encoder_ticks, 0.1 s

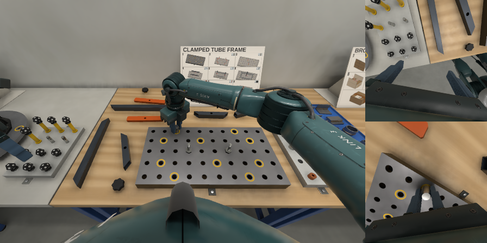R joints 79 3 -88 63 -100 86 16, 517 27 905, -1 0 -100, 71 -71 -1, 23. L joints 92 94 -79 119 -84 101 0, 319 431 1054, 0 0 -100, -44 -90 0, 110. Torso joints 422. Base. Head 0 45. Camera 110 0 1352, 71 0 -71, 0 -100 0
2946,2081,1042,2769,911,3026,2227,23,3095,3121,1148,3403,1097,3201,2043,110,422,0,0,2048,2048,2560

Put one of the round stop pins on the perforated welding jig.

2944,2082,1041,2770,910,3024,2228,40,3095,3122,1149,3403,1097,3202,2044,110,421,0,0,2048,2047,2560
